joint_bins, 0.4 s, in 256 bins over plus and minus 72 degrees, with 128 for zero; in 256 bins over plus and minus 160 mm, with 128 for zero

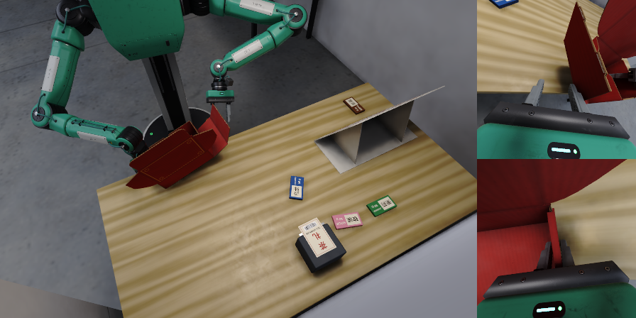R joints 52 31 -68 95 50 -74 45, 634 -94 806, 30 21 -93, 25 -96 -13, 17. L joints 71 63 -107 139 6 -63 106, 487 215 893, 74 -18 -64, -2 -97 25, 50. Torso joints 640. Base. Camera 1277 97 1777, -54 12 -83, 27 96 -3

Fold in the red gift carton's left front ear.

129 127 126 128 125 125 130 22 116 124 124 126 99 110 135 139 128 128 128 128
